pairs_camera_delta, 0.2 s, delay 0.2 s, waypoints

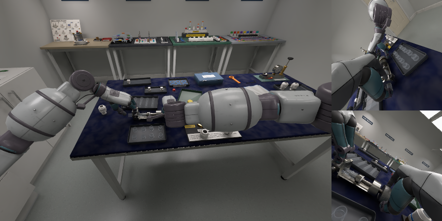R 11 14 713, 0 47 88, -3 -88 47, 29, tips 22 22 153, 23 90 154, 9 54 83. L -195 10 680, 12 55 82, -99 12 6, 17, tips 21 -32 153, 23 -85 155, 9 -55 93. Base. Head -1 40. Camera 506, 0 -77 -64

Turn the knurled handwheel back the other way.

R: position x=+0 y=+3 z=+5 rotation rx=+6.3 ry=-0.2 rz=+0.2 grip=-14 thumb thumb_x=+1 thumb_y=+22 thumb_z=-4 index index_x=+2 index_y=-18 index_z=-4 middle middle_x=+0 middle_y=+0 middle_z=-3 | L: position x=-1 y=+15 z=+15 rotation rx=-1.0 ry=-1.2 rz=+1.7 grip=-3 thumb thumb_x=+0 thumb_y=+0 thumb_z=-1 index index_x=+2 index_y=+4 index_z=+1 middle middle_x=+0 middle_y=+0 middle_z=+0 | base forward=+0 left=+0 turn_left=+0.0 | head pan=-0.1 tilt=+0.1
